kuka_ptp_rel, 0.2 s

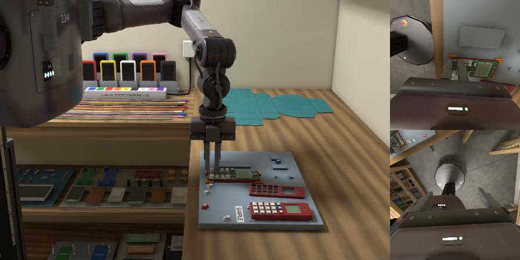R joints 170 40 -100 133 -73 72 -170, 230 -105 401, 0 0 -100, 0 -100 0, 110. L joints 95 57 -111 116 -74 -5 73, 404 238 45, 0 0 -100, 96 26 0, 13. Torso joints 700. Base. Camera 697 -893 530, -27 91 -32, 96 29 0

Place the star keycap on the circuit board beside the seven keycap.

L: GRIP(22.6)
